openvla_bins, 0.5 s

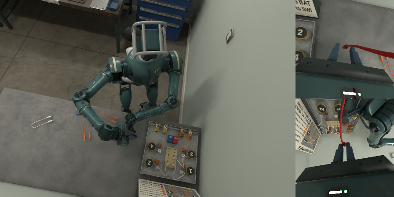R -77 216 1037, 61 24 76, -13 -91 40, 11. L -163 308 1232, -27 85 45, -95 -31 2, 33. Base. Camera 2203, 12 -41 -91

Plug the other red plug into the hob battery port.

128 128 128 128 128 128 0 128 128 127 128 128 128 0 128 128 128
